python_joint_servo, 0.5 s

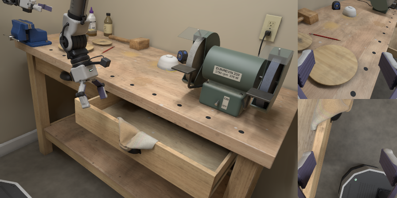R joints 130 22 134 70 44 167, 387 -421 904, 2 -48 -88, -96 -27 12, 96. L joints 125 32 87 74 -66 43, 664 281 1085, 46 -87 -19, -87 -48 11, 96. Torso joints 690. Camera -99 -971 1313, 73 50 -46, 61 -79 10
right.servo_j([2.267, 0.385, 2.334, 1.215, 0.764, 2.909])
right.gripper.move(0.096)
left.servo_j([2.180, 0.552, 1.518, 1.298, -1.158, 0.757])
left.gripper.move(0.096)
torso.move(0.690)

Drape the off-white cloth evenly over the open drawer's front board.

finish()
